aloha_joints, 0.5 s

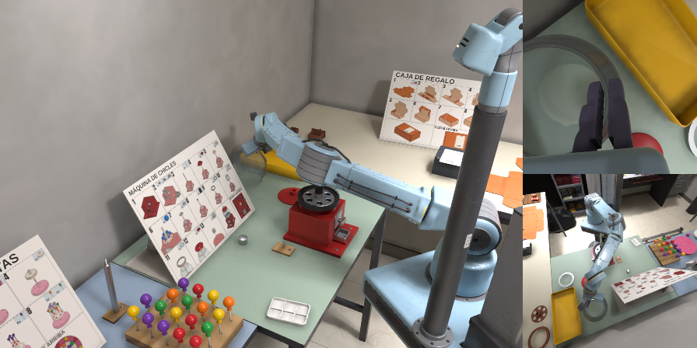R joints -51 76 -72 61 52 46 151, 793 263 135, 67 -12 -73, 13 -95 27, 7. Torso joints 510. Base. Camera -616 843 918, 80 -33 -50, -38 -92 0
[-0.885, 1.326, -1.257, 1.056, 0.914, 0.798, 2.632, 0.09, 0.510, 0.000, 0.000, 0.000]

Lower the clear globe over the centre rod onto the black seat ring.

[-0.907, 1.290, -1.253, 1.105, 0.912, 0.792, 2.604, 0.00, 0.510, 0.000, 0.000, 0.000]
